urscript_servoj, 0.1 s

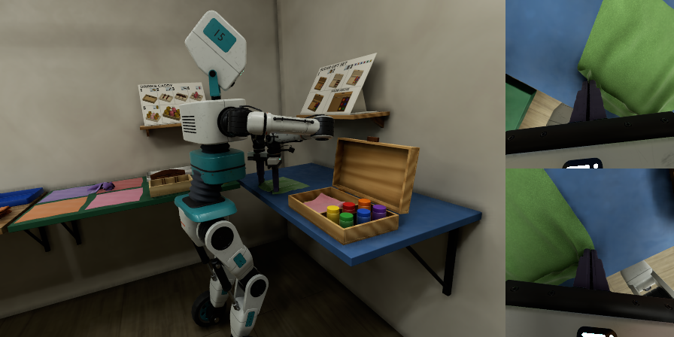R joints 81 27 -102 123 -105 81 -36, 312 -72 824, 0 0 -100, -73 -68 0, 1. L joints 99 29 -120 121 -96 65 -58, 340 109 824, -1 0 -100, 52 -86 -1, 2. Torso joints 356. Base. Camera -408 -1080 1234, 49 84 -23, 85 -52 -8
servoj([1.4181, 0.4792, -1.7727, 2.1403, -1.8304, 1.4207, -0.6235]) # right
rq_move(252) # right
servoj([1.7306, 0.5132, -2.0898, 2.1134, -1.6750, 1.1262, -1.0134]) # left
rq_move(251) # left
set_torso([0.356])
set_base([0.000, 0.000, 0.0000])

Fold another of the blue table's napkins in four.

servoj([1.4075, 0.4794, -1.7823, 2.1367, -1.8468, 1.4121, -0.6240]) # right
rq_move(255) # right
servoj([1.7180, 0.5110, -2.0971, 2.1098, -1.6934, 1.1192, -1.0073]) # left
rq_move(255) # left
set_base([0.000, 0.000, -0.0001])
